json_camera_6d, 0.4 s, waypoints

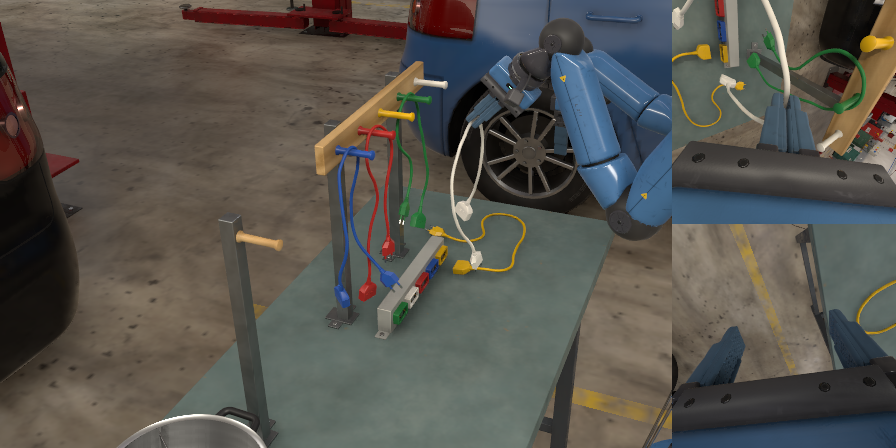R 562 -200 1943, 6 87 49, -55 44 -71, 94. L 266 -201 1519, -53 50 69, -68 -73 0, 5. Base. Camera 980, -6 -87 -49
{"right": {"position": [0.562, -0.200, 1.943], "rotation": [0.831, 0.230, -0.506, -0.553, 0.442, -0.706], "gripper": 0.094}, "left": {"position": [0.266, -0.201, 1.519], "rotation": [-0.506, 0.471, -0.723, -0.684, -0.729, 0.004], "gripper": 0.005}, "base": [0.000, 0.000, 0.000]}

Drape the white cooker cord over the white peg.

{"right": {"position": [0.562, -0.200, 1.943], "rotation": [0.831, 0.231, -0.506, -0.553, 0.442, -0.707], "gripper": 0.094}, "left": {"position": [0.278, -0.278, 1.580], "rotation": [-0.467, 0.495, -0.733, -0.682, -0.729, -0.057], "gripper": 0.000}, "base": [0.000, 0.000, 0.000]}
